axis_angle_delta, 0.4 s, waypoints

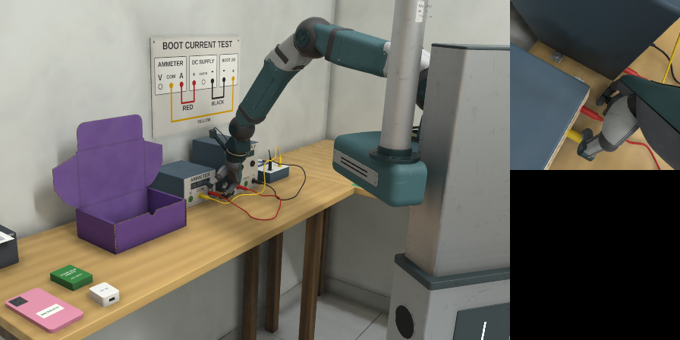R 616 339 20, -6 65 -76, 47 -65 -59, 32, tips 15 13 109, 16 76 109, 6 44 70. Base. Camera -821 677 544, 91 -30 -28, -30 -95 3

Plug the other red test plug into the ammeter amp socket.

position: 0.0 -0.1 0.0; rotation: -0.25 0.65 -0.72 0.6; gripper: 3.6; thumb: -0.1 -0.1 0.0; index: -0.2 1.1 0.2; middle: 0.0 0.0 0.4
base: 0.0 0.0 0.0
